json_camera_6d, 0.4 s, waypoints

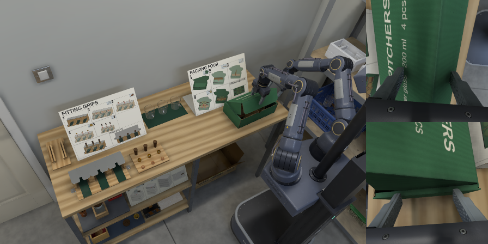R 574 -185 1974, -48 73 48, -49 -68 54, 80. L 449 -147 1841, -7 60 80, 47 73 -50, 72. Base. Camera 2323, 5 -64 -77
{"right": {"position": [0.574, -0.185, 1.974], "rotation": [-0.724, -0.022, -0.690, -0.492, -0.685, 0.538], "gripper": 0.080}, "left": {"position": [0.449, -0.147, 1.841], "rotation": [0.880, -0.340, 0.333, 0.470, 0.728, -0.499], "gripper": 0.072}, "base": [0.000, 0.000, 0.000]}

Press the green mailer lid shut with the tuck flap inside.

{"right": {"position": [0.572, -0.181, 1.978], "rotation": [-0.727, -0.018, -0.687, -0.490, -0.687, 0.537], "gripper": 0.080}, "left": {"position": [0.449, -0.142, 1.850], "rotation": [0.880, -0.340, 0.332, 0.457, 0.796, -0.396], "gripper": 0.061}, "base": [0.000, 0.000, 0.000]}
